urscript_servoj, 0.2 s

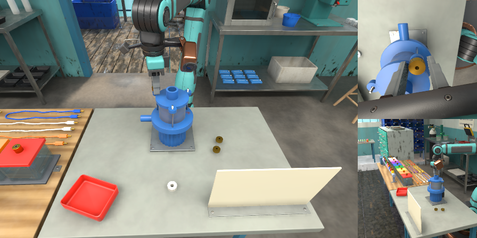R joints 20 -27 118 0 89 -120, 356 -108 220, -1 0 -100, -98 -18 1, 35. Camera 927 -59 582, -75 4 -66, 4 100 2
servoj([0.3469, -0.4789, 2.0682, -0.0035, 1.5574, -2.0956])
rq_move(174)

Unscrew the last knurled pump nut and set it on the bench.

servoj([0.3509, -0.4784, 2.0675, 0.0006, 1.5594, -1.4362])
